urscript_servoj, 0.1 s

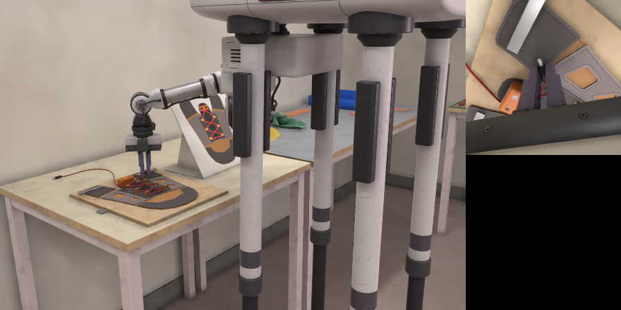R joints 59 97 -100 112 -88 78 97, 702 -37 43, 1 0 -100, -71 -70 -1, 9. Torso joints 624. Base. Camera -482 922 516, 62 -74 -27, -77 -64 -2
servoj([1.0376, 1.6878, -1.7513, 1.9464, -1.5302, 1.3533, 1.6877])
rq_move(235)
set_torso([0.624])
set_base([0.000, 0.000, 0.0000])

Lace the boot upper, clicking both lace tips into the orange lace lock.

servoj([1.0632, 1.6828, -1.7650, 1.9331, -1.5429, 1.3462, 1.6473])
rq_move(254)
